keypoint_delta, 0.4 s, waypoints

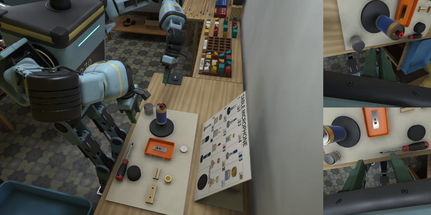R -118 644 597, 15 99 2, -20 5 -98, 50. L 8 647 825, -24 89 -40, -32 -46 -83, 8. Base. Camera 889, -1 71 70, 100 2 0

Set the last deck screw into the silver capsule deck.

R486520429497507477434500507 L475498455546519521523508519 B500500500
